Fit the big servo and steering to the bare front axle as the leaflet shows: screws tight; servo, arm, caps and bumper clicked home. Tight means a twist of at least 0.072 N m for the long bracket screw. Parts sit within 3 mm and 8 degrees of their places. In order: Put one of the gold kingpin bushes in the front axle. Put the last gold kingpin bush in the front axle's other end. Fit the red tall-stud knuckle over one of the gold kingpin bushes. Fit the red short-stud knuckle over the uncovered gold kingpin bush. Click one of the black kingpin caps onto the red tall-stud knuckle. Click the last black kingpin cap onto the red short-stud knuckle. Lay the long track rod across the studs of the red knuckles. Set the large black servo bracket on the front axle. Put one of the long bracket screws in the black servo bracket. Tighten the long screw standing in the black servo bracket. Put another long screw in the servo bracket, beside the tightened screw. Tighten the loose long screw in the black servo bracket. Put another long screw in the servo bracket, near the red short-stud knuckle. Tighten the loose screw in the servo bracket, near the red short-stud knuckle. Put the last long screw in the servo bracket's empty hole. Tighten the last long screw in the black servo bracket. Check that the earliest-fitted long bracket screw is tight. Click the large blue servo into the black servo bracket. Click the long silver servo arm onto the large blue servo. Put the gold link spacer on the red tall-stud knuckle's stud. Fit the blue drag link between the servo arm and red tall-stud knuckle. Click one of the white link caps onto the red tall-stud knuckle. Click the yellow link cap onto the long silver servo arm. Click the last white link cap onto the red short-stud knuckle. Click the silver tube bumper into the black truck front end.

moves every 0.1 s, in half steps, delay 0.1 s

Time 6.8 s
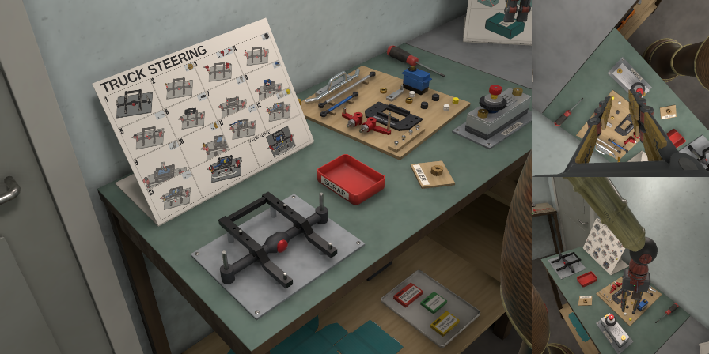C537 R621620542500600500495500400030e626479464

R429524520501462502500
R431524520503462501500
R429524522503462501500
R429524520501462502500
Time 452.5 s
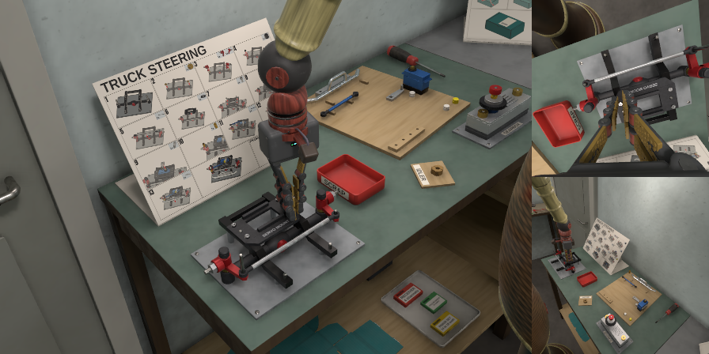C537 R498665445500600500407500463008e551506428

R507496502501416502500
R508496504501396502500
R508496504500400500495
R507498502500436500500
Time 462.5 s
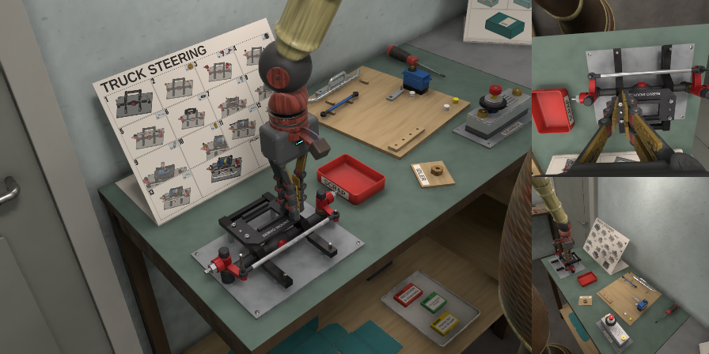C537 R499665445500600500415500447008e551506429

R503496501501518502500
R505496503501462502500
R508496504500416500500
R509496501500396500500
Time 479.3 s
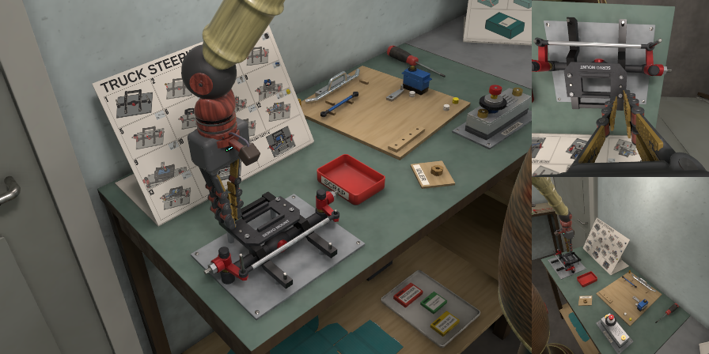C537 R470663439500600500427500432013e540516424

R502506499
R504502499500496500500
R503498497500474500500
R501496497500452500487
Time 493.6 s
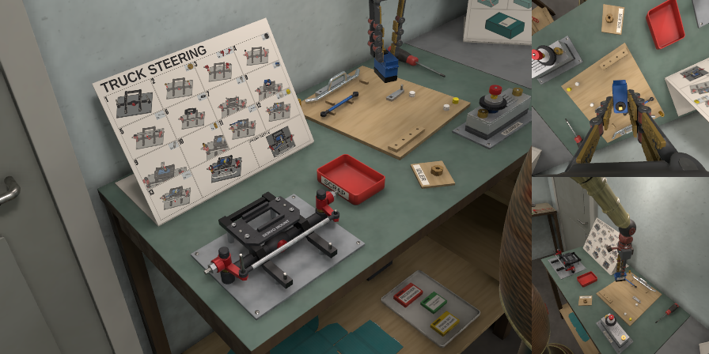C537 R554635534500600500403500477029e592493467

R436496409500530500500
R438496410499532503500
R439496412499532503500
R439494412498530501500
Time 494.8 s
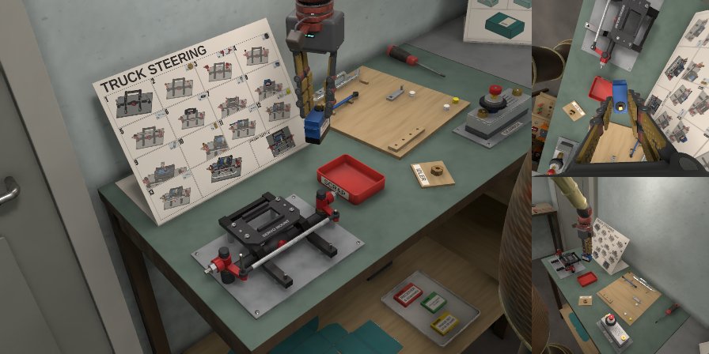C537 R511635477501600500411501545029e572488439

R437496413501532502500
R437498413498532501500
R439502412498530501500
R443512419499528503500
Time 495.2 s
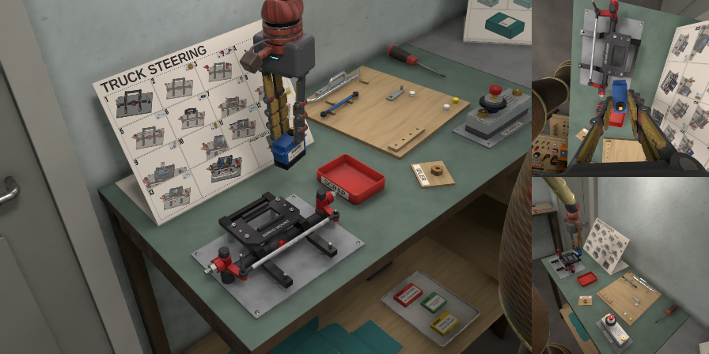C537 R497635459501600501423500564029e565490430

R450524428499526503500
R465536448499520503500
R480540471498512501500
R494534487
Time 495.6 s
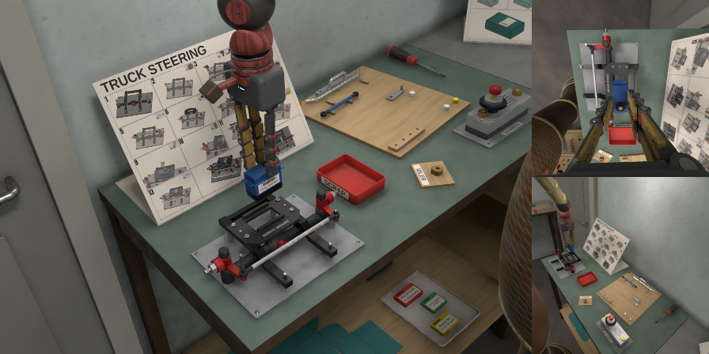C537 R486640444500600500436500577029e556495424

R501524497
R503512501501500502500
R504506501
R504502499
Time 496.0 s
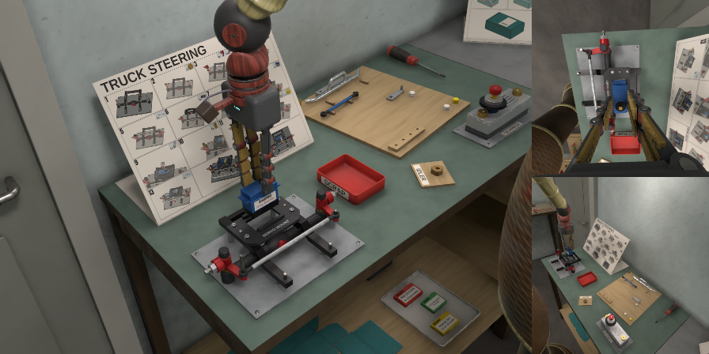C537 R485647442500600500438501578029e553499424

hold
hold
hold
hold
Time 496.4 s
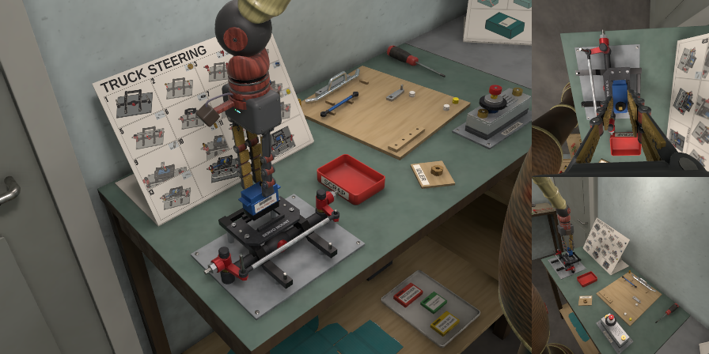C537 R485648442500600500438500578029e553500424

hold
hold
R504496501
R507496502
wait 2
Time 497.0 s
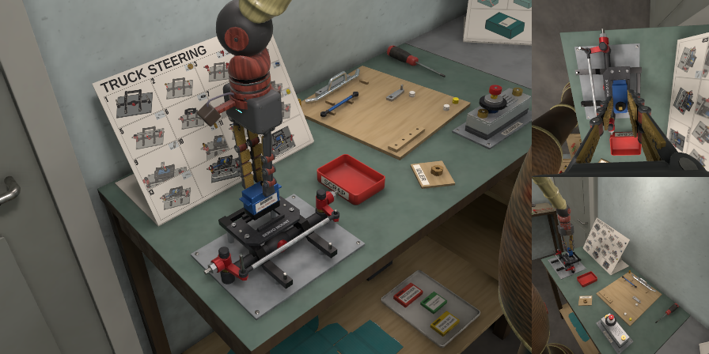C537 R485648442500600500438500578029e553500424

hold
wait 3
R502496499
R502500499
R502504499
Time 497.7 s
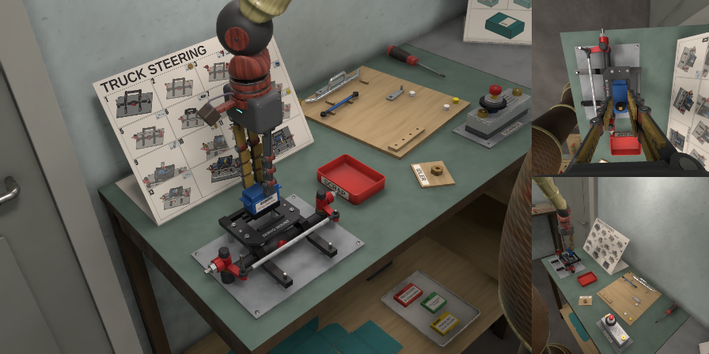C537 R485648442500600500438500578029e553500424

R502506499
R502506499
R504506499
R504506499
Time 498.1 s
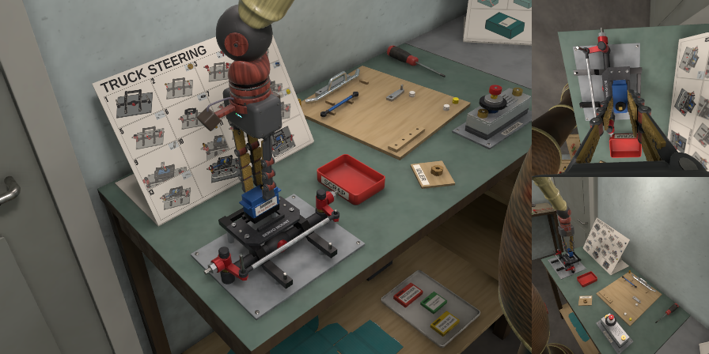C537 R485650442500600500438500578029e552501425

R504506499
R504508499
R504508501
R504508501
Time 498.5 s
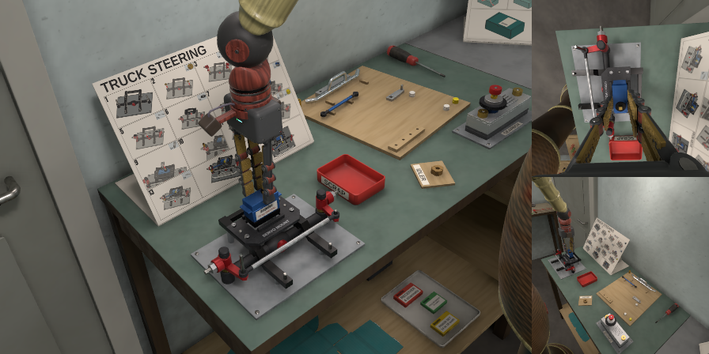C537 R485653442500600500438500578029e551503425

R504506499
R504506499
R504506499
R502506499
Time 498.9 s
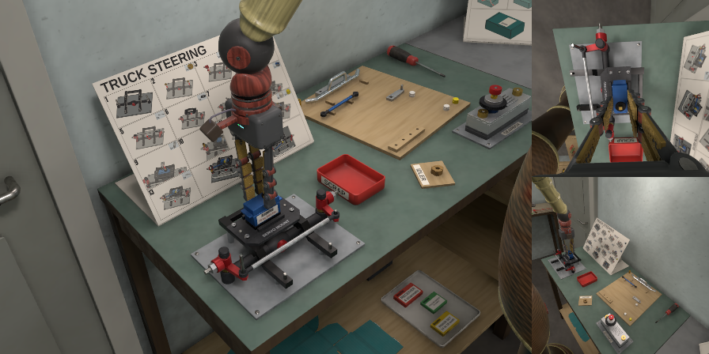C537 R485656442500600500438500578029e549504425

R502506499
R502506499
R504506499
R504506499
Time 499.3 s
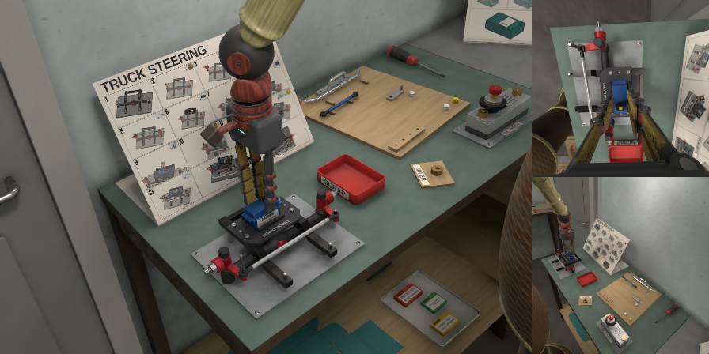C537 R485658442500600500438500578029e548506426

R504506499
R502506499
R502506499
R502506499
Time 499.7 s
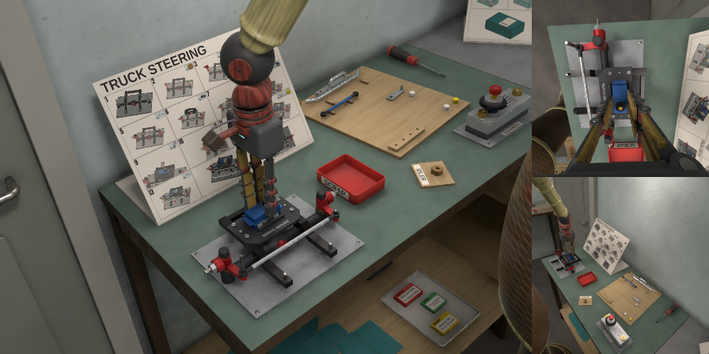C537 R485660442500600500438500578029e547507426

R502508499
R504506499
R504506499
R502502499
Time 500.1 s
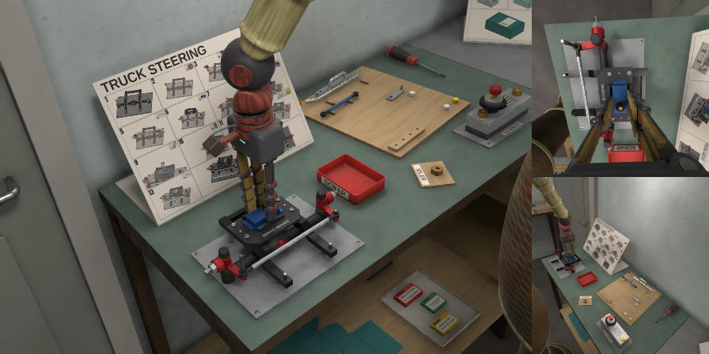C537 R485662442500600500438500578029e546509426

hold
hold
R504506499
R504510499
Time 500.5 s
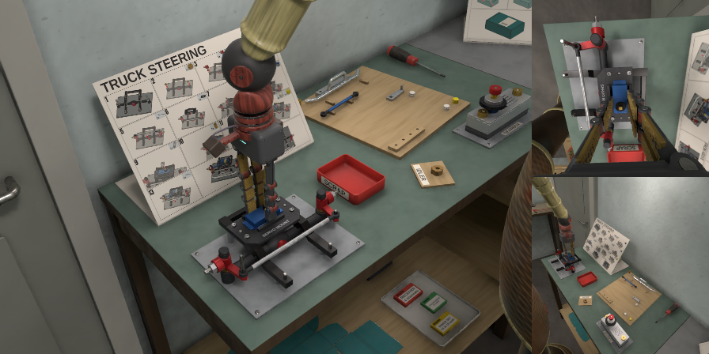C537 R485662442500600500438500578029e546509426

R504514499
R504518499
R504522499
R504524499
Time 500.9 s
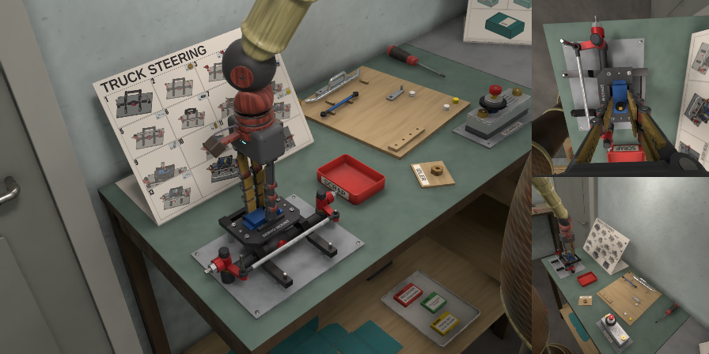C537 R485663442500600500438500578029e546510426

hold
hold
R504514499
R504504499
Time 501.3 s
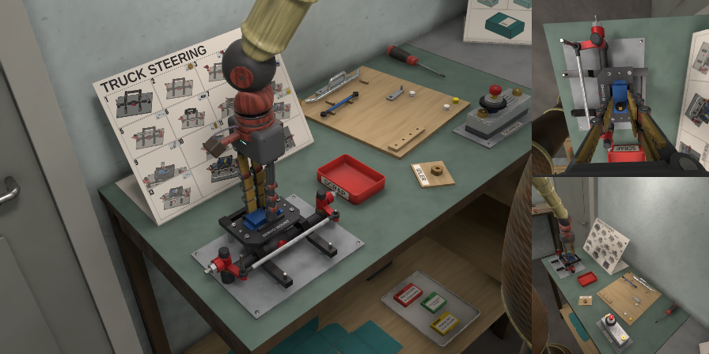C537 R485663442500600500438500578029e545510426

R504496499
R504490499
hold
R502488499
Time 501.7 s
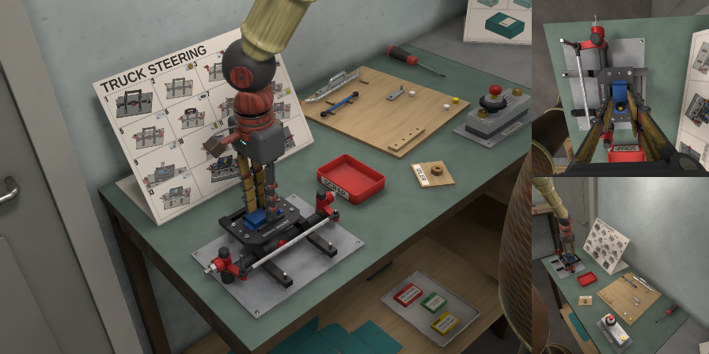C537 R485663442500600500438500578029e546509426

hold
hold
R502492499500500500510
R502496499500500500508
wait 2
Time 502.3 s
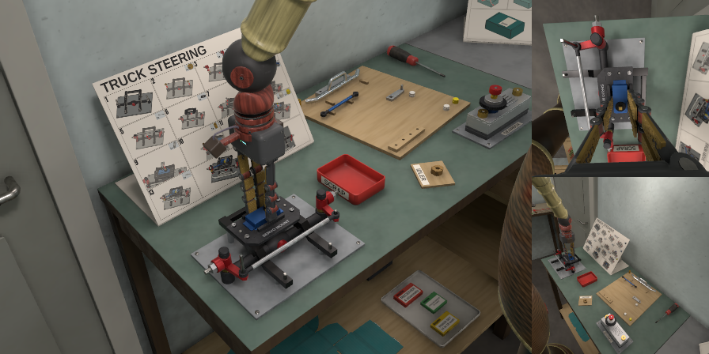C537 R485663442500600500438500578029e546509426

hold
hold
hold
hold
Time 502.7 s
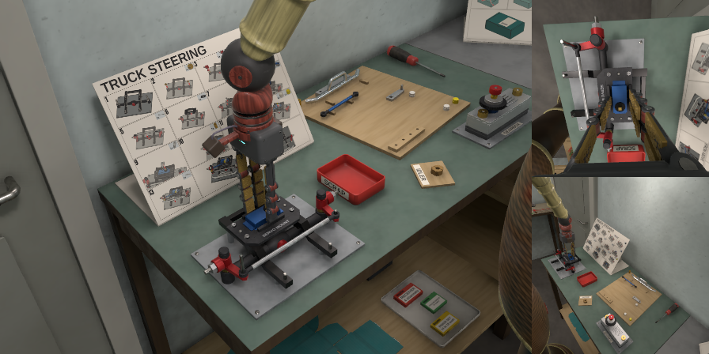C537 R485663442500600500438500578037e546509426

hold
hold
R504484501
R504468501
R508446506501496502500
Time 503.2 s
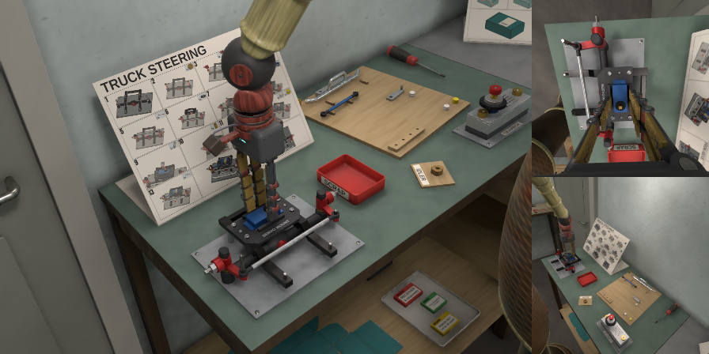C537 R485661443500600500438500578037e547509426

R512432513500488500493
R519436526500480500500
R526452536500472500500
R532474542500466500500
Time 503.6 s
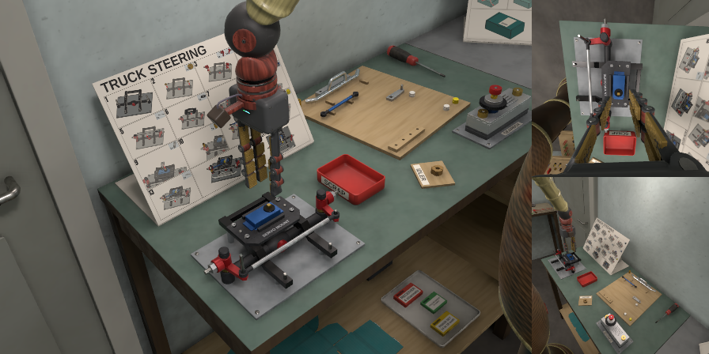C537 R488649446499600500430499571037e553500426

R533488546499464498500
R534496548499464498500
R534496548500462500500
R536496547502462499500
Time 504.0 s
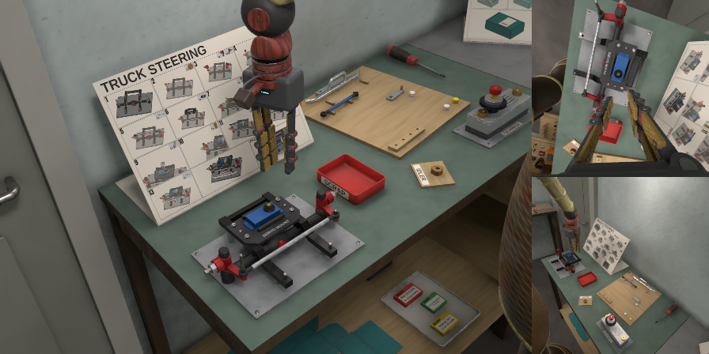C537 R494647456500600499414500551030e557498431

R538496547502462499500
R535496545500462500500
R533496546500462500500
R534496548502462499500
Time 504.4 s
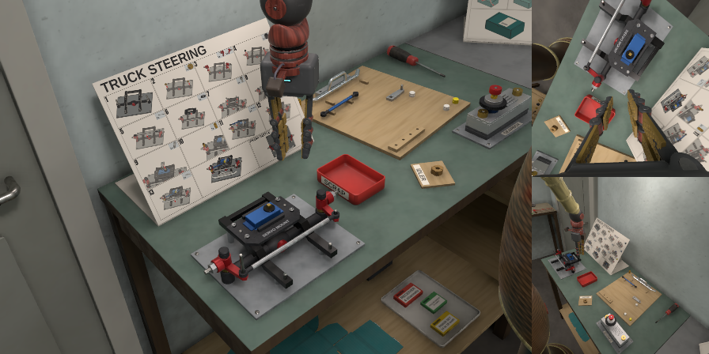C537 R501647466500600499403500524030e561496436

R534496548502462499500
R536496547500464500500
R536498547500464500500
R536498547500462500500
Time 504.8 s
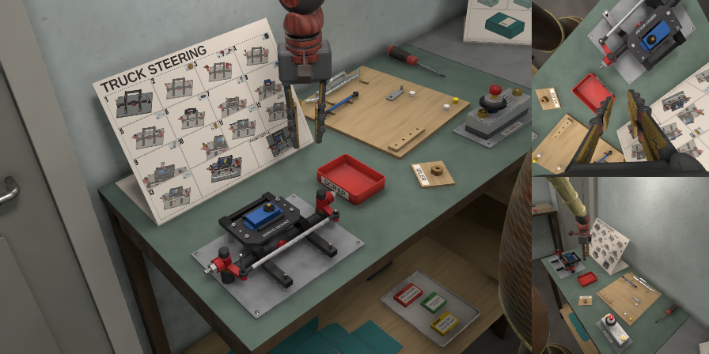C537 R508647477500600500400500497030e565496442

R533496546500462500500
R533496546502462499500
R534496548502462499500
R536498547500462500500
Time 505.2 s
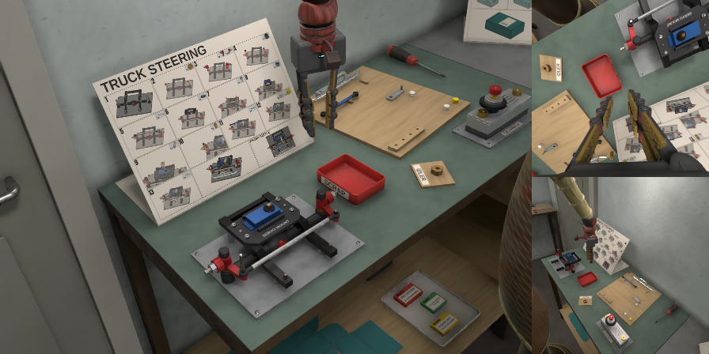C537 R515647487500600500405500469030e568496447

R536496547500462500500
R536496547500462500500
R534496548503464501500
R533498546503464501500
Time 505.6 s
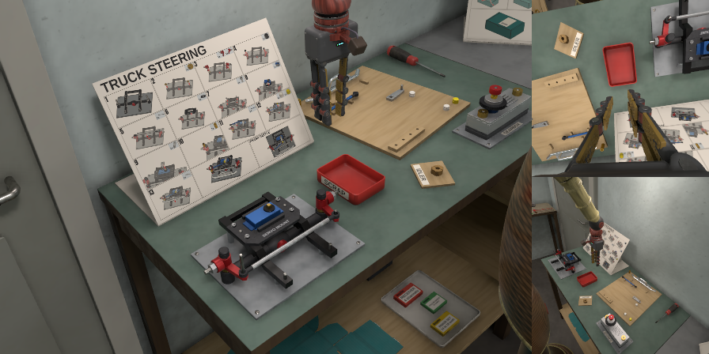C537 R522647497500600499417500444030e572496453

R533496546500462500500
R534496548500462500500
R534496548502462499500
R536496547502462499500
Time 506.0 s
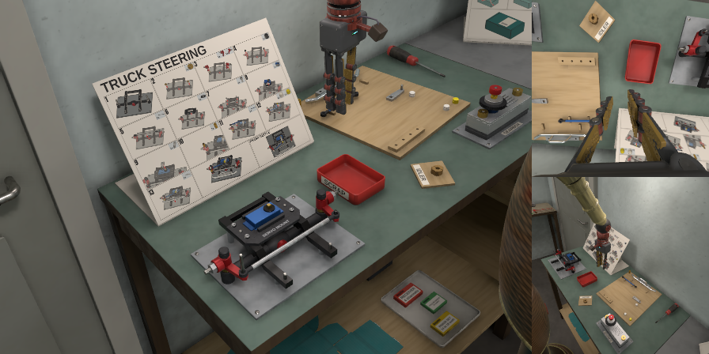C537 R529647508499600500435499424030e576497458

R535496545500462500500
R535498545500462500500
R536498547502462499500
R534496548502464499500
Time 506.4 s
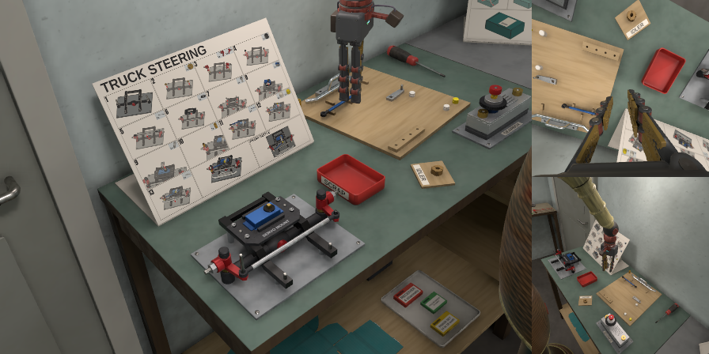C537 R536647518500600500459499409030e579498463

R533496546500464500500
R536498547500462500500
R536496547500462500500
R534496548503462501500
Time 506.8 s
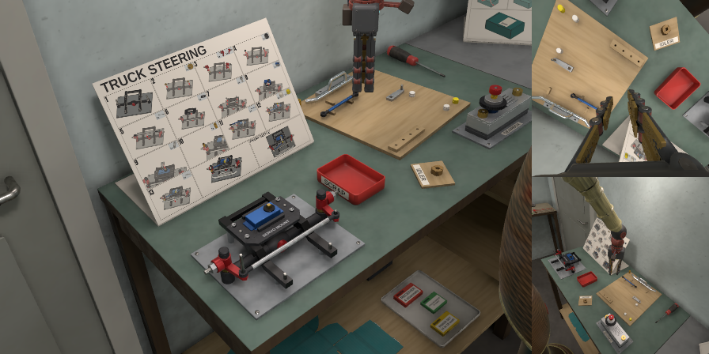C537 R543647528500600499486499401030e583500469

R534496548503462501500
R535498545500462500500
R535496545500464500500
R534498548502464499500
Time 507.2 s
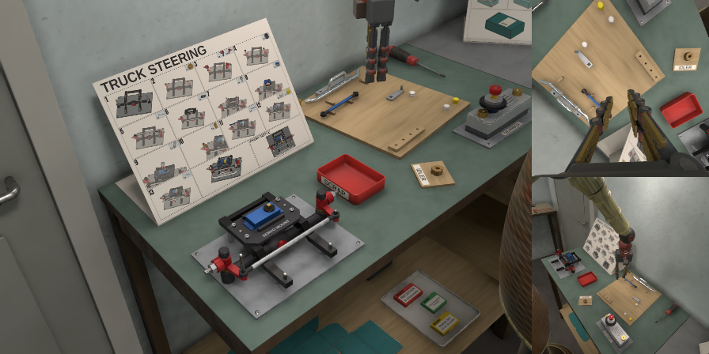C537 R551647539500600499516499401030e588503475

R534496548502462499500
R534496548502462499500
R535498545500462500500
R533500546500462500500
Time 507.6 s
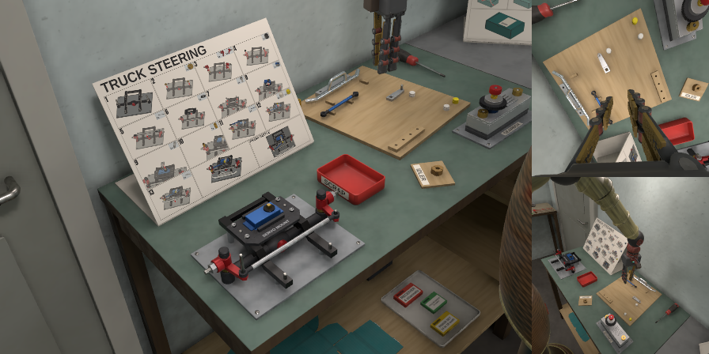C537 R557647548500600500540500408030e590505479

R533502546500464500500
R530510543503466501500
R528520537503468501500
R524532528502476499500
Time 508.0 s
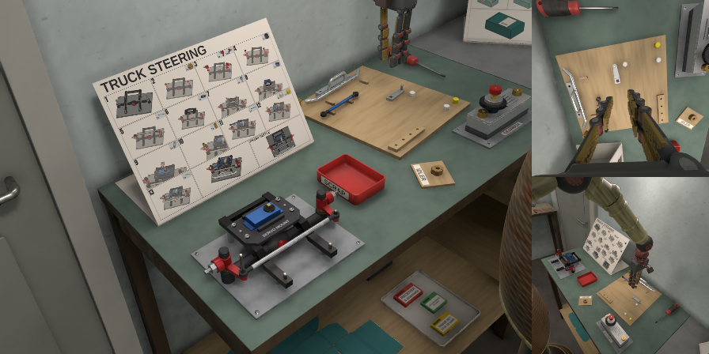C537 R563649558500600500562500422030e594509485

R514540519502484499500
R507536508500492500500
R503524501
R501514497502500499500
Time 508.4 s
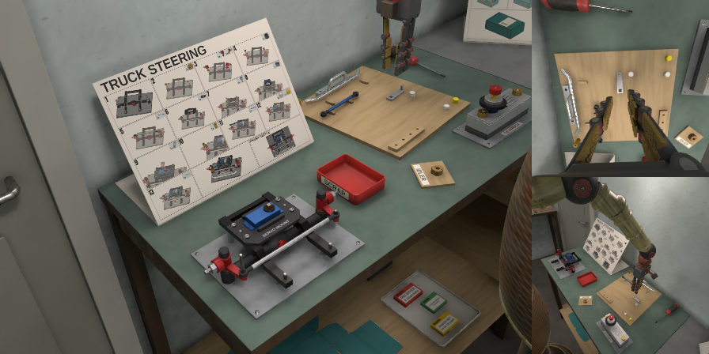C537 R566657562500600499570500429030e594516490

R501508496
R501502496
R501500497
hold
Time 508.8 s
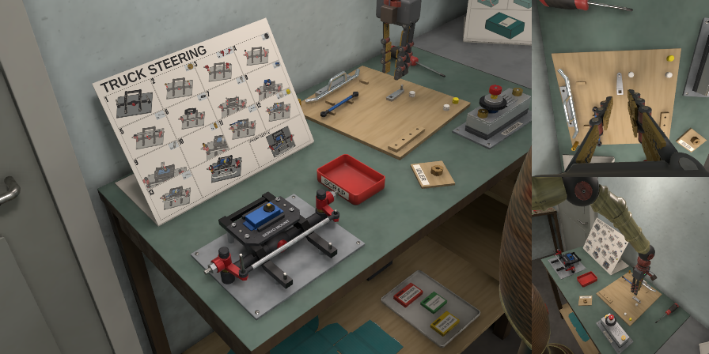C537 R566659562500600500570500429030e594517490

hold
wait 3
R498498494
hold
hold
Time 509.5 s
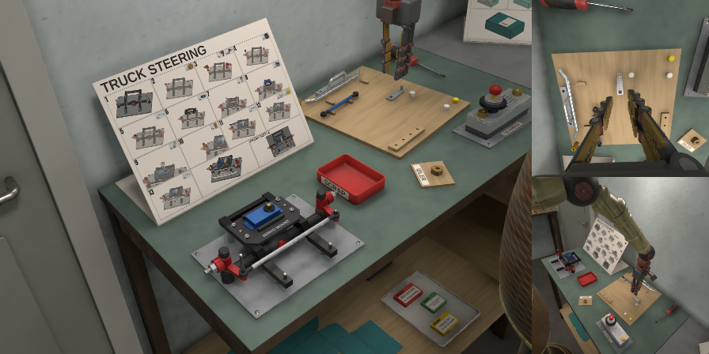C537 R566660562500600500570500429030e594518490

hold
R499506498
R499520498
R501538497
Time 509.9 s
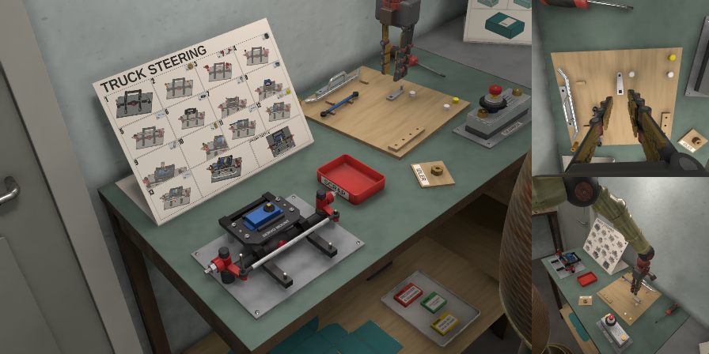C537 R566661562500600500570500429030e594518491

R502550499
R500552500
R499544498
R501530497
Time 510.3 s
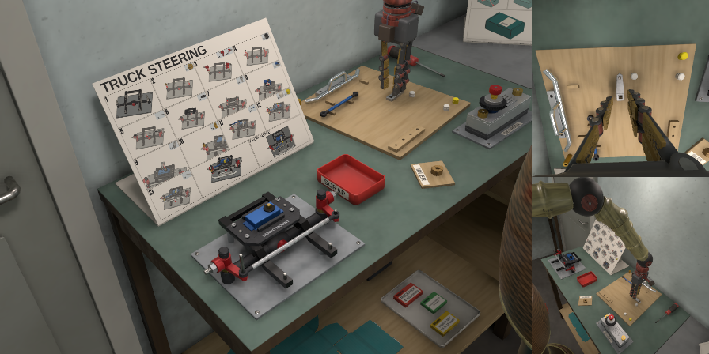C537 R565673562500600500570500429030e592527494

R501518497
R501510497
R501504496
R501500497
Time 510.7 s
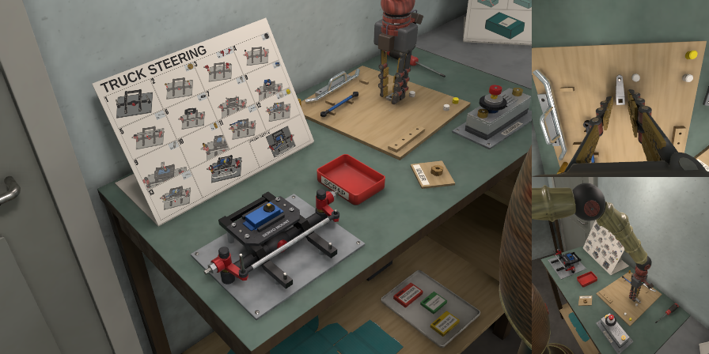C537 R566676562500600500570500429030e592529495

hold
R499498498500500500470
hold
hold
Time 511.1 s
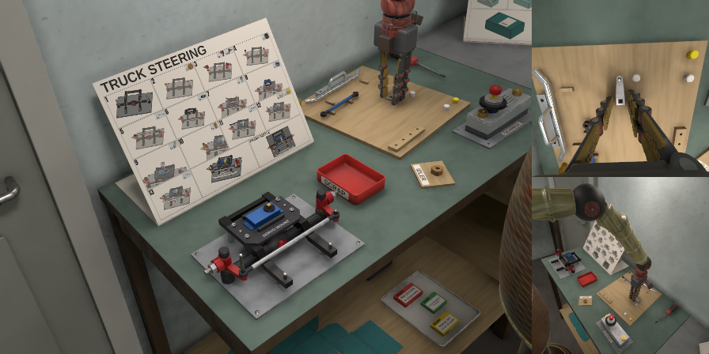C537 R565677562500600500570500429030e592530495

hold
hold
hold
hold
